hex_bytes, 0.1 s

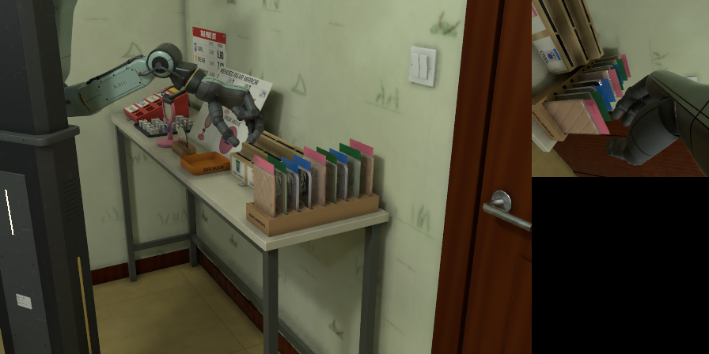R -57 394 1396, 39 78 -48, 83 -8 55, 32, tips 20 31 148, 31 81 150, 8 82 149, -13 48 80. Base. Camera 1472, 0 34 94, 100 1 0

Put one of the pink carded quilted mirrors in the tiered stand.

800800800800800800B9880080080080080080080080080080080080089C8007F2
